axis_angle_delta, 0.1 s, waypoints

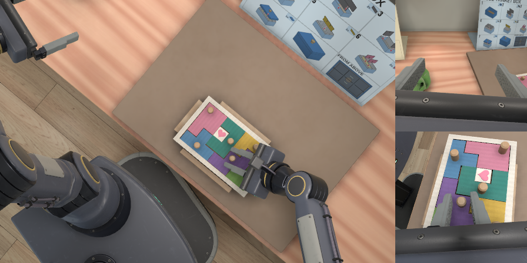R 384 36 76, -33 60 -73, 87 49 1, 27. L 256 483 286, 92 -9 -39, -5 -99 10, 110. Camera 304 83 1384, 4 4 -100, 81 -58 1

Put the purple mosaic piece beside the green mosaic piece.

right position: -1.0 -0.7 4.4; rotation: 0.73 0.67 -0.10 0.3
left position: 0.0 0.1 0.0; rotation: 0.30 -0.95 -0.02 0.1
